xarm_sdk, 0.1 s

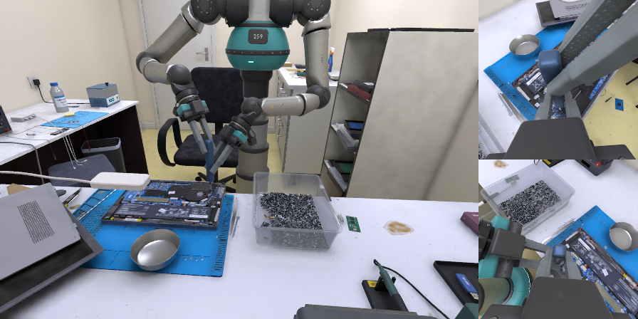R 353 -134 175, 41 41 -81, 70 -71 -1, 19. L 353 -128 108, 50 -52 -69, -71 -70 1, 19. Camera 992 -1 472, -89 -6 -46, -7 100 1
right.set_servo_cartesian([353.3, -134.4, 174.5, -179.6, -35.6, 44.6])
right.set_gripper_position(202)
left.set_servo_cartesian([353.3, -127.8, 108.1, 179.1, -46.2, -44.6])
left.set_gripper_position(204)

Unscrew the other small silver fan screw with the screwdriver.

right.set_servo_cartesian([352.8, -134.4, 175.9, -179.6, -35.4, 44.5])
right.set_gripper_position(14)
left.set_servo_cartesian([353.7, -127.0, 110.2, 179.4, -46.0, -44.7])
left.set_gripper_position(0)
